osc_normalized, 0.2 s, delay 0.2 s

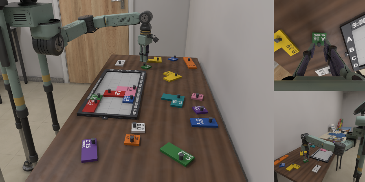R 667 330 61, 0 -1 -100, -47 -89 1, 28. Base. Camera 764 -1048 517, -9 89 -44, 99 11 1

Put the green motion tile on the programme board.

[-0.002, 0.018, -0.066, 0.000, 0.000, 0.000, 0.54, 0.000, 0.000, 0.000]
